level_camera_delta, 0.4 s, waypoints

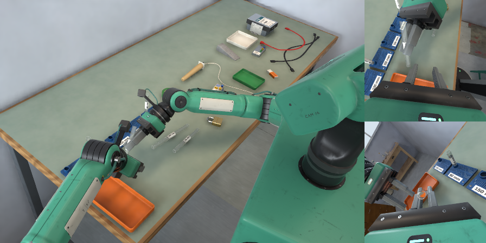R -90 790 717, -66 47 -59, -32 52 79, 13. L -65 790 643, 33 78 54, 85 1 -53, 40. Camera 900, 7 68 73, 100 -10 0

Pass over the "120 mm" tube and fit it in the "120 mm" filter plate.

R398505478531459491487 L529502469485513509500
